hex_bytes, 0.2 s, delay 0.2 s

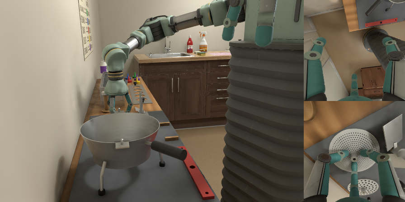R -146 332 945, 0 100 0, 69 0 -72, 34, tips 0 -25 147, 22 13 146, -21 12 147. L 168 9 355, 0 100 0, -48 0 88, 142, tips 0 82 147, 71 -41 147, -71 -41 147. Base. Camera 362, -1 28 96, 100 3 0

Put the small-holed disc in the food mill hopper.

800800800800800800CF98008418007CA7E37F78417CF7FC800800800800800800000800800800800800800800800800800800800
